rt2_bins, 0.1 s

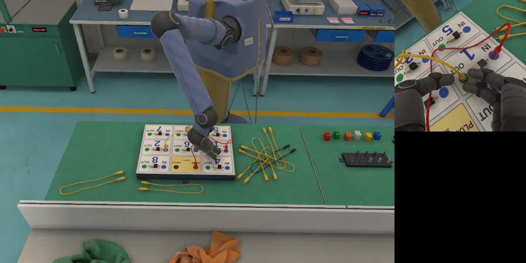R 450 -730 64, -23 52 -82, 97 10 -21, 20, tips 0 -23 158, 15 23 160, -15 16 158. Base. Camera 1166 -1551 1194, -50 53 -68, 71 70 2

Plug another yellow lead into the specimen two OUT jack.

0 128 128 129 128 128 128 218 128 128 128 128 128 128 128 128 128 128 128 128
